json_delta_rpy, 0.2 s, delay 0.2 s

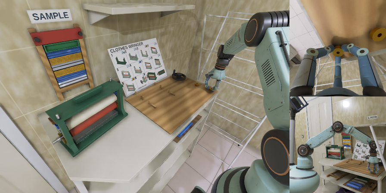R 349 -498 27, 0 0 -100, 68 -73 0, 23, tips 0 -19 146, 18 9 146, -17 11 147. Base. Camera 102 371 524, 57 -56 -60, -68 -73 3

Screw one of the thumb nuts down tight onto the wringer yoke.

{"arm": {"grip": 0.06}}
